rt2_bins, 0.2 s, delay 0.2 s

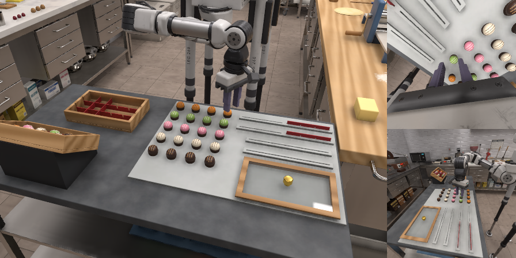R 601 181 102, -1 -2 -100, 90 -44 0, 32. Base. Camera 1403 371 603, -75 -30 -59, -37 93 0

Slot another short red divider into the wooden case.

0 120 175 128 129 129 155 180 128 128 128
